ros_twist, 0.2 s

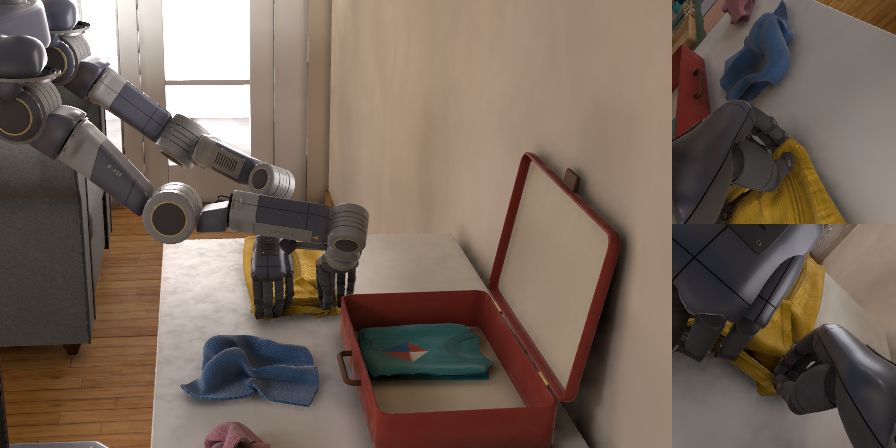R 600 -173 16, 0 4 -100, -6 100 4, 0, tips 16 48 120, 20 58 124, 4 56 123, -12 56 122, -28 58 109. L 480 -173 16, 0 4 -100, 6 100 4, 0, tips 16 -45 120, 20 -60 125, 4 -60 124, -13 -56 122, -28 -58 109. Base. Camera 420 -1970 858, 10 93 -35, 99 -10 2

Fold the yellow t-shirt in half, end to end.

right_twist: {linear: {x: -0.001, y: 0.009, z: 0.001}, angular: {x: 0.00, y: 0.00, z: 0.00}}
right_gripper: {position: 0.000}
right_thumb: {thumb_x: -0.001, thumb_y: 0.007, thumb_z: -0.001}
right_index: {index_x: 0.000, index_y: 0.000, index_z: 0.000}
right_middle: {middle_x: 0.000, middle_y: 0.000, middle_z: 0.000}
right_ring: {ring_x: 0.000, ring_y: 0.000, ring_z: 0.000}
right_little: {little_x: 0.000, little_y: 0.000, little_z: 0.000}
left_twist: {linear: {x: -0.001, y: 0.006, z: 0.000}, angular: {x: 0.00, y: 0.00, z: 0.00}}
left_gripper: {position: 0.000}
left_thumb: {thumb_x: -0.001, thumb_y: -0.007, thumb_z: 0.000}
left_index: {index_x: 0.000, index_y: 0.000, index_z: 0.000}
left_middle: {middle_x: -0.002, middle_y: 0.009, middle_z: -0.001}
left_ring: {ring_x: 0.000, ring_y: 0.000, ring_z: 0.000}
left_little: {little_x: 0.000, little_y: 0.000, little_z: 0.000}
cmd_vel: {linear: {x: 0.000, y: 0.000}, angular: {z: 0.00}}
